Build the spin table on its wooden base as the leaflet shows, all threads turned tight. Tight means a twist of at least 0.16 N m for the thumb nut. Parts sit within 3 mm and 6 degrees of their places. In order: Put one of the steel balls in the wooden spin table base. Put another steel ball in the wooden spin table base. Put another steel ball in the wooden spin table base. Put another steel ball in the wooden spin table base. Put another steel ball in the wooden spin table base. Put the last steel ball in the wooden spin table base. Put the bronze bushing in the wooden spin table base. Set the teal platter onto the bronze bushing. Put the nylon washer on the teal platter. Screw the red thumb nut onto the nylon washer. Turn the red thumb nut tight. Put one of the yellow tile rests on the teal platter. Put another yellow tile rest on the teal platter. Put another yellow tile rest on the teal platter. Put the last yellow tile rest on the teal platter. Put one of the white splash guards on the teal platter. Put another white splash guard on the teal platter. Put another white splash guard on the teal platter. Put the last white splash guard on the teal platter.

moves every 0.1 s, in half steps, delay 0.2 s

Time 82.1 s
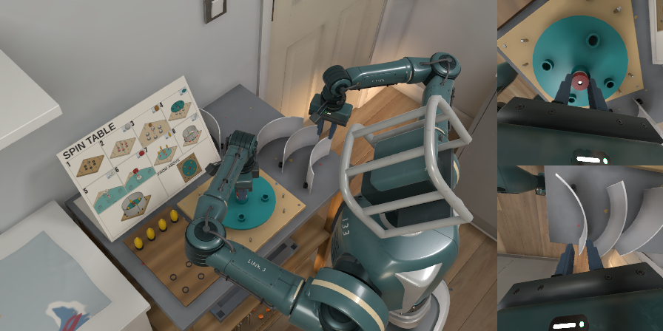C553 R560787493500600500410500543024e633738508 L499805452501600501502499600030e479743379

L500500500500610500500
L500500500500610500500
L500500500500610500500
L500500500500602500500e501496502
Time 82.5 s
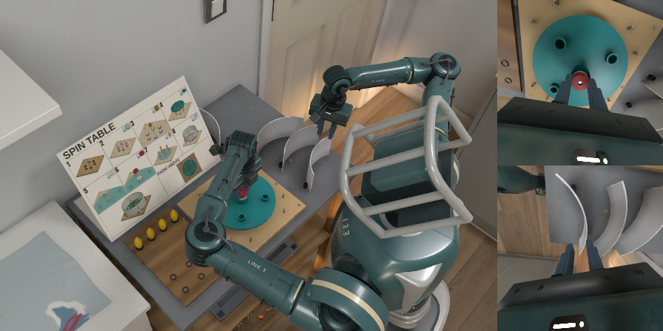C553 R560787493500600500410500543024e633738508 L499805452501600501576499565030e479744379

L500500500500562500500
L500500500500522500500
hold
hold
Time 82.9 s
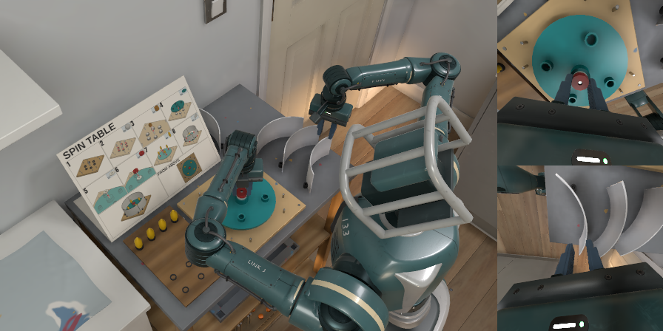C553 R560787493500600500410500543024e633738508 L499805452501600500600499503030e479744379

L500500500500500500510
hold
hold
hold
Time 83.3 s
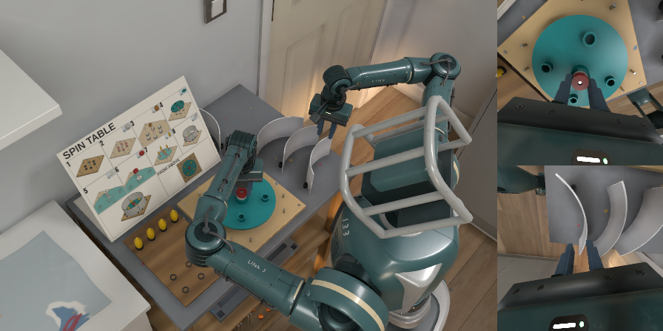C553 R560787493500600500410500543024e633738508 L499805452501600500600499501035e479744379

L500500500500492500500
L500500500500452500500
L500500500500412500500
L500500500500394500500
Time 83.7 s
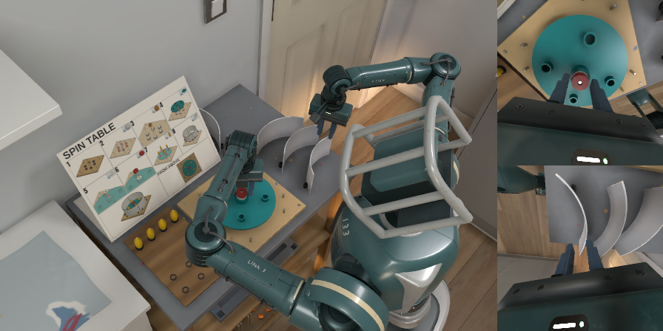C553 R560787493500600500410500543024e633738508 L499805452501600500600499503040e479744379

L500500500500392500500e501492502
L499500498498390501500
L500500500498390501500
L500500500500390500500
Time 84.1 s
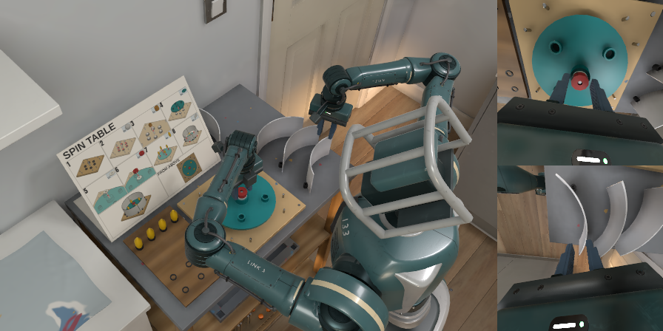C553 R560787493500600500410500543024e633738508 L499805452501600501571499570040e479744379

L500500500500392500500e501492502
L500500500500390500500
L500500500500390500500
L500500500500390500500e501496502
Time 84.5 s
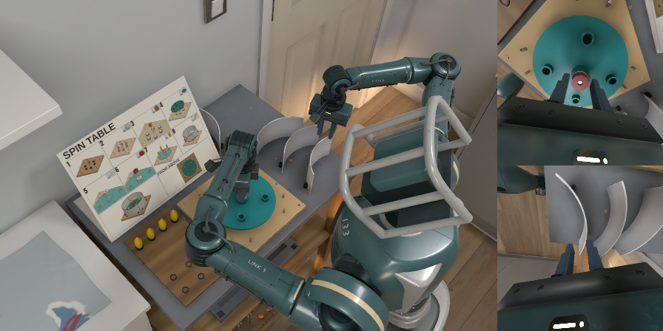C553 R560787493500600500410500543024e633738508 L499805452501600500496500600040e480743379

L500500500500392500500
L500500500500392500500
L500500500500390500500e502492503
L500500500500390500500
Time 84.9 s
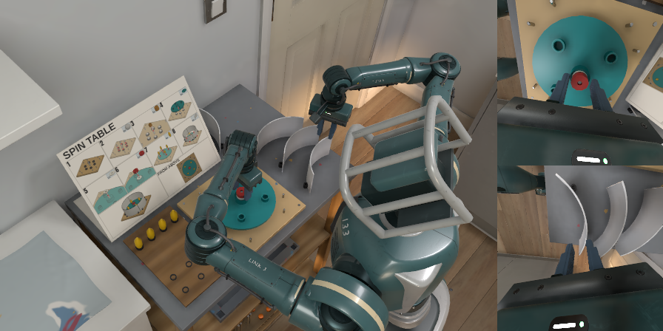C553 R560787493500600500410500543024e633738508 L499805452501600500423500564040e480742379

L500500500500390500500
L500500500500390500500e502492503
L500500500500390500500
L500500500500392500500
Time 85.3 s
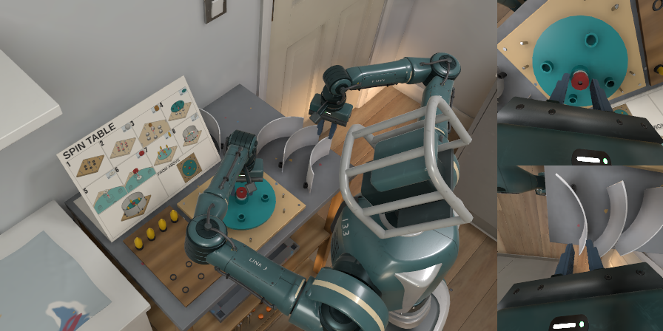C553 R560787493500600500410500543024e633738508 L499805452501600500401501485040e480741379

L500500500500392500500e502492503
L500500500500390500500
L503500501500390500500e503488501
L500500500500390500500
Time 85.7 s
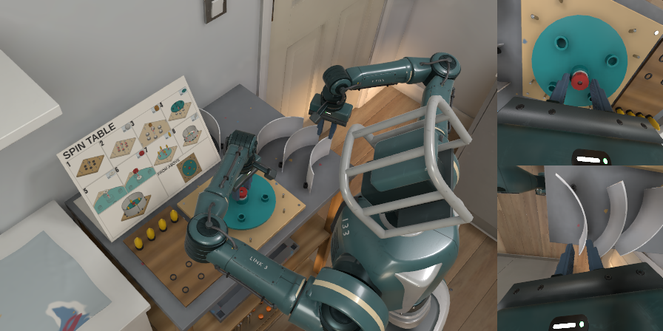C553 R560787493500600500410500543024e633738509 L498805452500600500445500417040e480740379

L500498500500398500500
L500500500500438500500
L500500500500480500500
hold
